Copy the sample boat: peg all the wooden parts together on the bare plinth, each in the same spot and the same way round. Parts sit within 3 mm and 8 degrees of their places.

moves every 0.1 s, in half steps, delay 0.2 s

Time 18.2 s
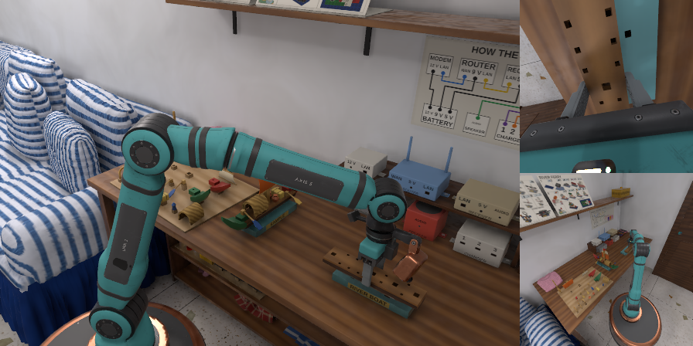C528 R571682455499600501565500576058

hold
R509504513
R518514527
R527520538497498500500
R529518541
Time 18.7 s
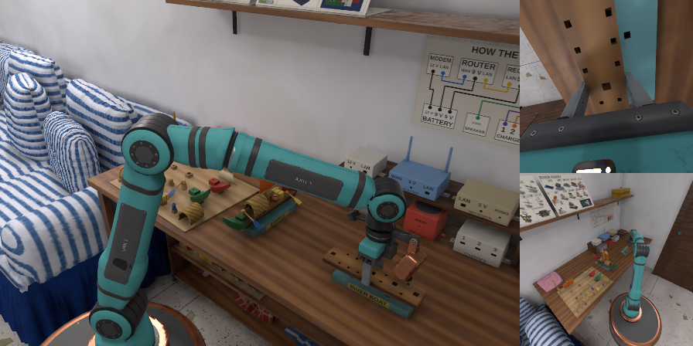C528 R572683457499600501565500576058

R532510541
R531504540
R522504529
hold
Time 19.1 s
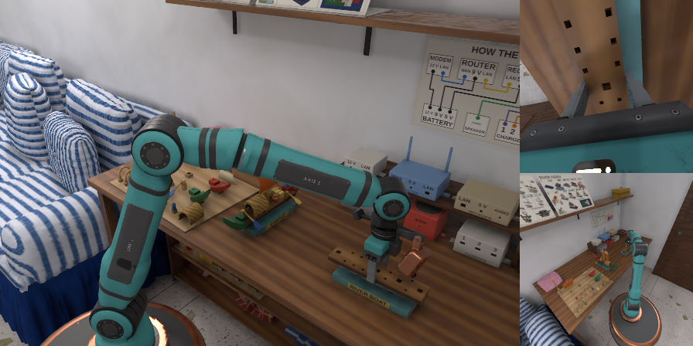C528 R577686463499600500564501577058

R502500506
R498500501
R498504501
R497506500
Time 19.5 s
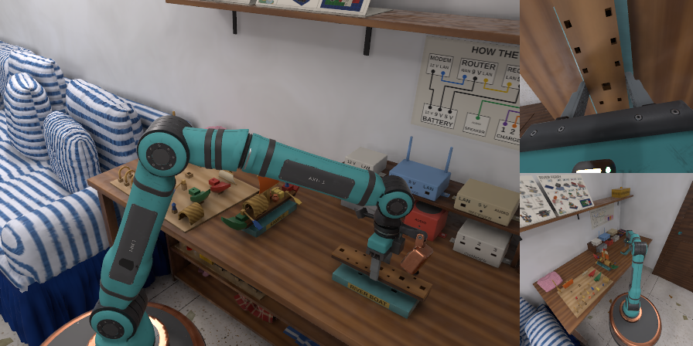C528 R579687465499600500564501577058

R497504500
hold
hold
hold
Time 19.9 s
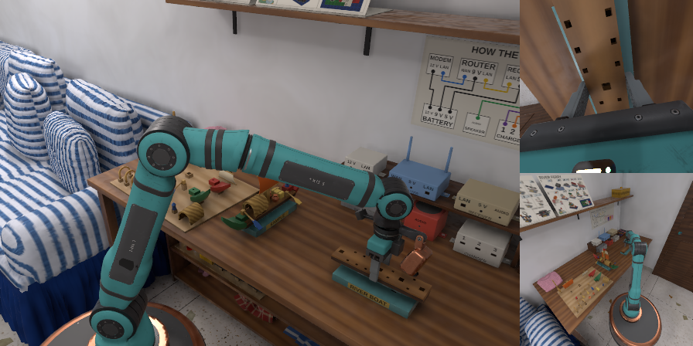C528 R579689465499600500564501577058

hold
R497500500
R497506500
R497510500
R497512500
hold
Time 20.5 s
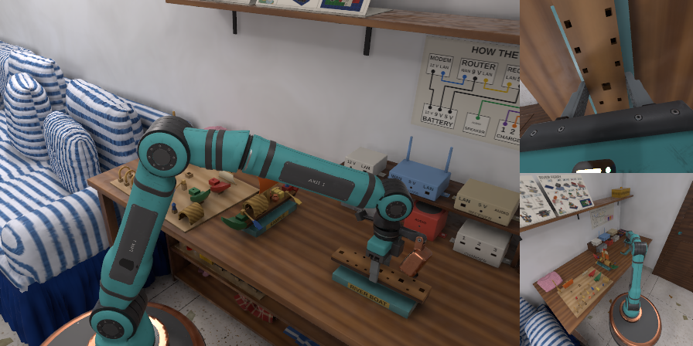C528 R579690465499600500564501577058

hold
hold
R497500500500500500510
R497500500500500500508
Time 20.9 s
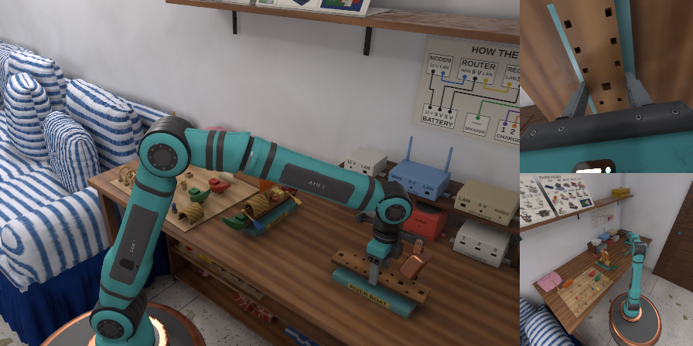C528 R579691465500600500564500577058

hold
hold
hold
hold
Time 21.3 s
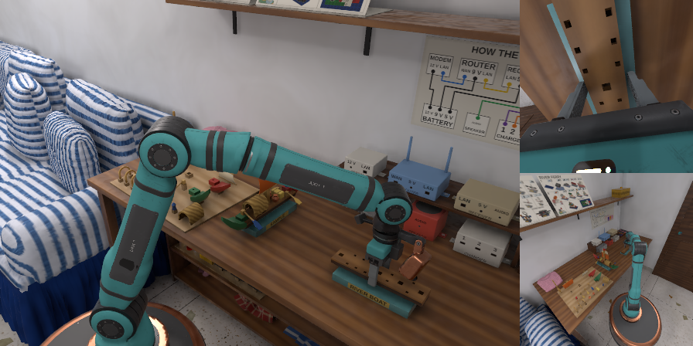C528 R579692465499600500564500577066

R498478501
R497460503
R484444508500496500500
R464442520500492500500
R434444539500486500500
R405452554500480500500
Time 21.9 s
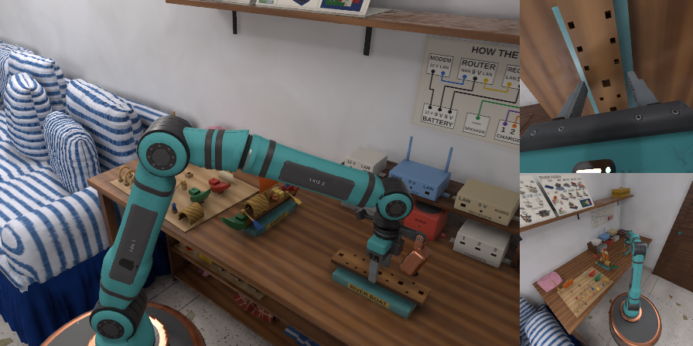C528 R578686466499600500564501577066

R384456563500476500500
R374460565502472499470
R371458564502472499500
R368456561500472500500
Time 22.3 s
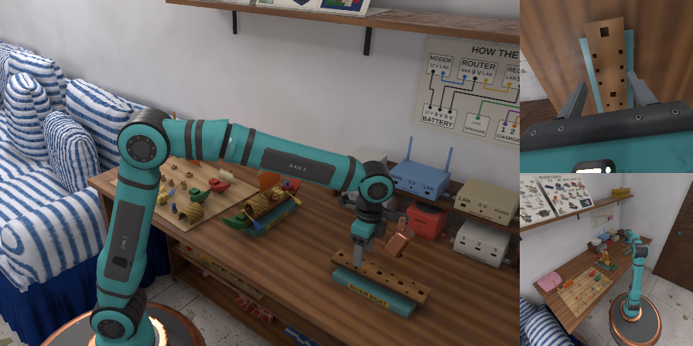C528 R563679474500600500555501584066

R368452559500472500500
R368448558500474500500
R369446555500474500500
R369444554501474502500
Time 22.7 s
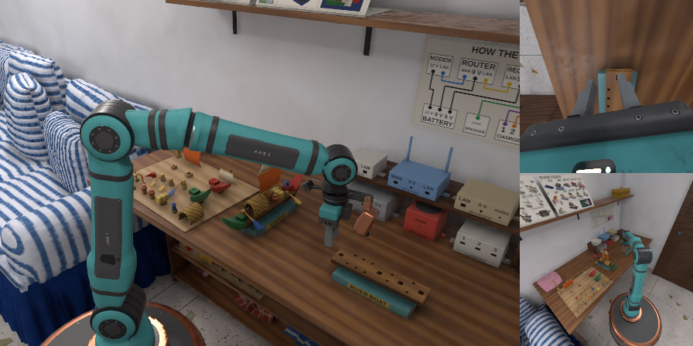C528 R543672484500600500541500591036

R369444555501472502500
R369446556501472502500
R369448556502472499500
R369450559502474499500
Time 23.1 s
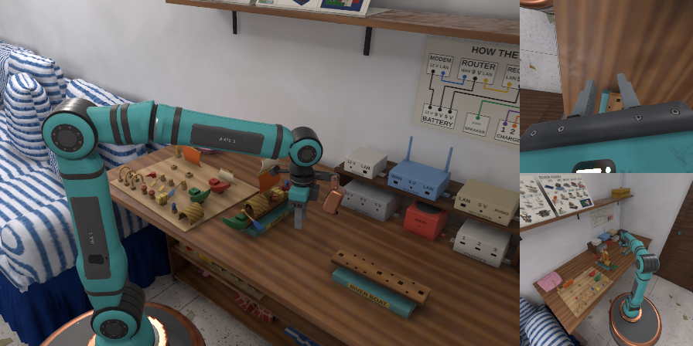C528 R522663493500600499527500596036

R368454560502474500500
R367458563500472502500
R368466567500472502500
R371474570500472502500
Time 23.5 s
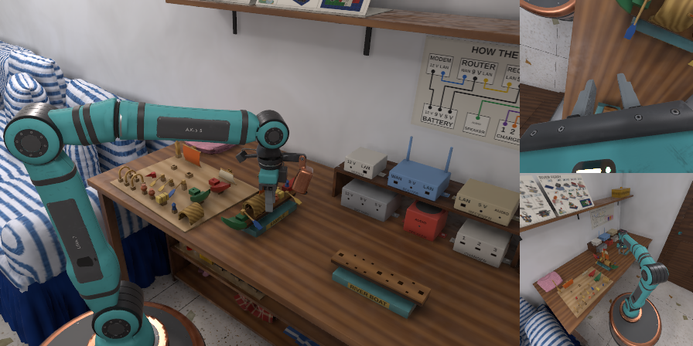C528 R501656503501600500512500599036

R372482574502472500500
R372492577502472502500
R375500582502470502500
R377510585502470502500
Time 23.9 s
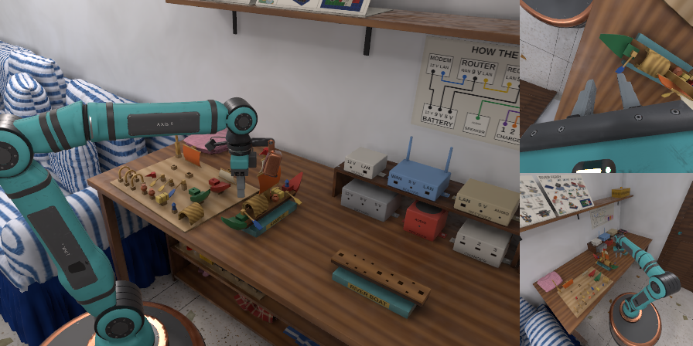C528 R481652514501600499496501600036

R381518589502472500500
R382526590502472500500
R385534593502472500500
R387538594502472502500
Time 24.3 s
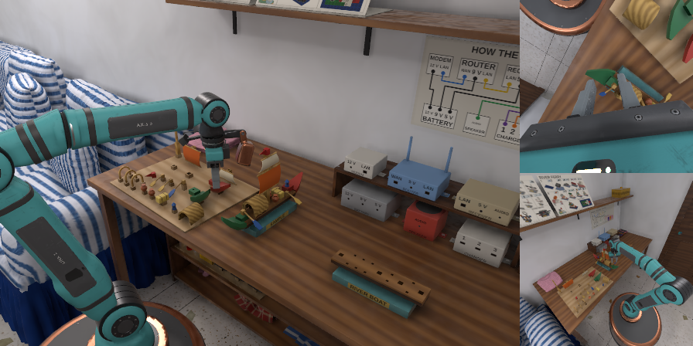C528 R461654528501600500480501598036

R392544596501474502500
R393546595501474502500
R394548597501474503500
R394550596502474501500
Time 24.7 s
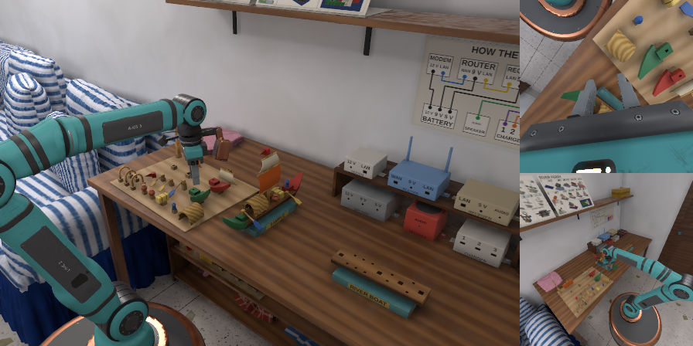C528 R444660543501600499465501594036

R394550598502474501500
R393548598502472501500
R391546596501472503500
R390544596501472503500
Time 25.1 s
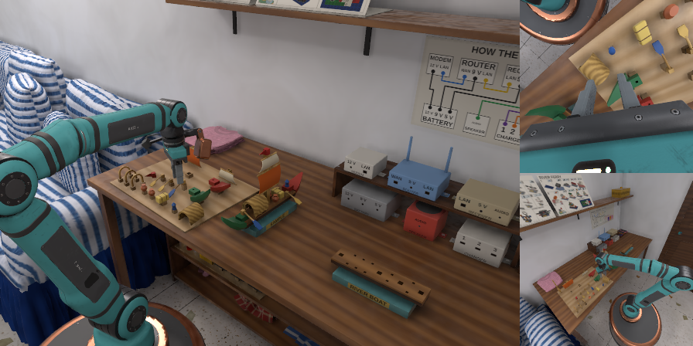C528 R427668558501600499452501588036

R386538594501472503500
R385536593503472502500
R385534587503474502500
R392534580502476501500
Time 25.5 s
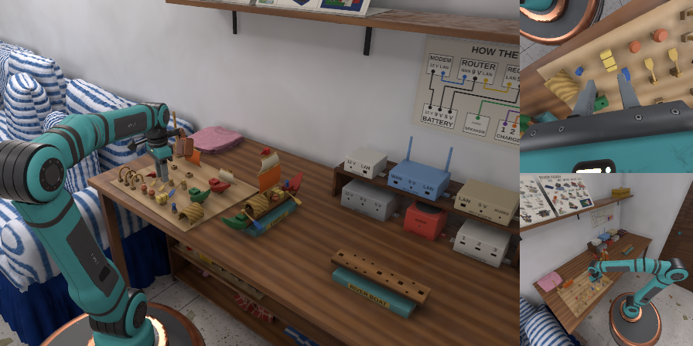C528 R410675573501600499439501579036

R411538563502480501500
R435540546501486501500
R462538527
R481530512
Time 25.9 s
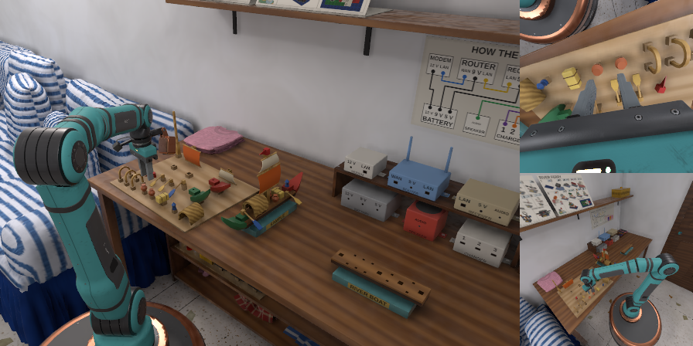C528 R394681585501600500429501570036

hold
hold
hold
hold
